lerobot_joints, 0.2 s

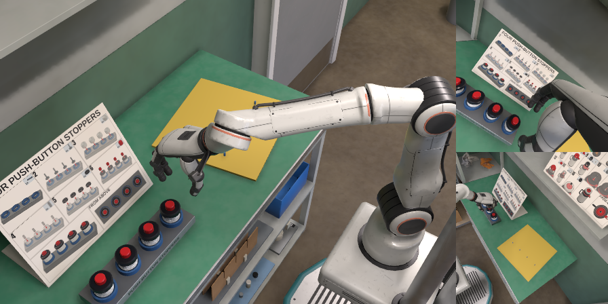R joints -38 0 101 -47 58 37, 560 299 222, 5 0 -100, 100 0 5, 70, tips 21 20 176, 34 112 178, 9 112 178, -14 58 94, -31 55 85. Torso joints 373. Base. Camera 15 884 1201, 38 -56 -74, -83 -56 0
{"j1.pos": -38.1, "j2.pos": 0.0, "j3.pos": 101.2, "j4.pos": -46.8, "j5.pos": 58.3, "j6.pos": 36.9, "grip.pos": 52, "thumb_x.pos": 21.4, "thumb_y.pos": 20.1, "thumb_z.pos": 176.3, "index_x.pos": 34.1, "index_y.pos": 111.8, "index_z.pos": 177.9, "middle_x.pos": 9.3, "middle_y.pos": 112.1, "middle_z.pos": 178.3, "ring_x.pos": -14.0, "ring_y.pos": 57.6, "ring_z.pos": 93.5, "little_x.pos": -30.6, "little_y.pos": 54.9, "little_z.pos": 84.6, "t1.pos": 373.0, "forward.pos": 0.0, "left.pos": 0.0, "turn_left.pos": 0.0}

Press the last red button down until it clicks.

{"j1.pos": -38.1, "j2.pos": 0.1, "j3.pos": 100.8, "j4.pos": -46.4, "j5.pos": 59.1, "j6.pos": 36.0, "grip.pos": 52, "thumb_x.pos": 21.6, "thumb_y.pos": 19.7, "thumb_z.pos": 176.3, "index_x.pos": 34.1, "index_y.pos": 111.3, "index_z.pos": 177.9, "middle_x.pos": 9.2, "middle_y.pos": 111.5, "middle_z.pos": 178.2, "ring_x.pos": -14.1, "ring_y.pos": 57.6, "ring_z.pos": 93.7, "little_x.pos": -29.9, "little_y.pos": 55.0, "little_z.pos": 84.2, "t1.pos": 372.9, "forward.pos": 0.1, "left.pos": 0.2, "turn_left.pos": 0.0}
